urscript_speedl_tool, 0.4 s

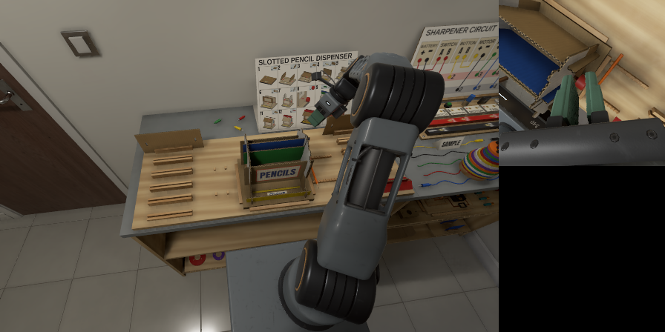R 219 534 562, -47 88 -4, 62 37 70, 13. Base. Head -8 55. Camera 752, 0 82 57, 100 0 0

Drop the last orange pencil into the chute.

speedl(in_tool([-0.076, 0.125, 0.191, -0.07, -0.04, 1.00]), a=5)
rq_move(221)
set_base([0.000, 0.000, 0.000])
set_head([0.00, 0.00])
